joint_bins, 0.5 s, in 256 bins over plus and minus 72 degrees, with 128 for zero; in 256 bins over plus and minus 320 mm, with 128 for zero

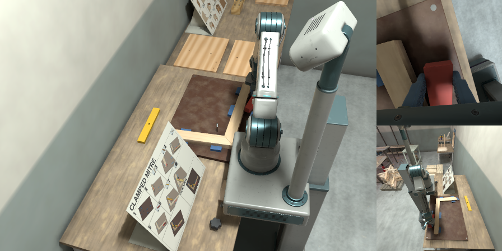R joints 87 46 3 110 -14 19 -143, 95 -498 58, -4 -10 -99, -94 33 0, 40. Torso joints 614. Base. Camera 95 906 1346, 17 -65 -74, -98 -20 -5

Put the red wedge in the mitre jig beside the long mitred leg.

128 131 127 127 127 126 129 1 128 128 128 128
